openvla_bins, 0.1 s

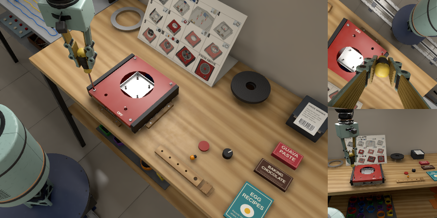R -261 -162 969, 0 55 84, -98 -16 10, 30. Base. Camera 947, 0 -55 -84

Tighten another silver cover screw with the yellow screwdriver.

128 128 129 128 111 102 29 128 128 128
